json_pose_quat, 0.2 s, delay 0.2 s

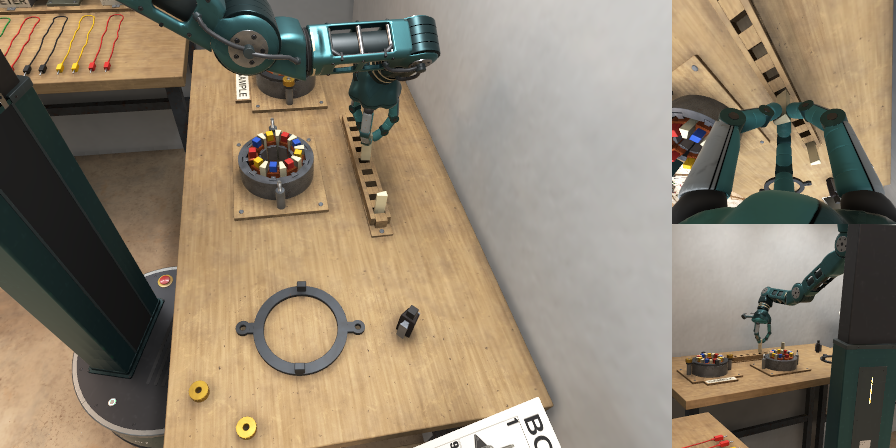R 519 236 98, 0 1 -100, 76 -65 0, 7, tips 0 -12 151, 10 6 151, -10 6 152. Base. Camera 510 -456 665, -4 62 -78, 99 13 5
{"arm": {"position": [0.519, 0.236, 0.098], "rotation": [0.002, -0.909, -0.417, -0.003], "gripper": 0.007, "thumb": [0.000, -0.012, 0.151], "index": [0.010, 0.006, 0.151], "middle": [-0.010, 0.006, 0.152]}, "base": [0.000, 0.000, 0.000]}

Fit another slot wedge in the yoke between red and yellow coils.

{"arm": {"position": [0.526, 0.244, 0.155], "rotation": [0.006, -0.922, -0.385, -0.037], "gripper": 0.000, "thumb": [0.000, 0.003, 0.143], "index": [-0.008, -0.004, 0.139], "middle": [0.009, -0.005, 0.139]}}
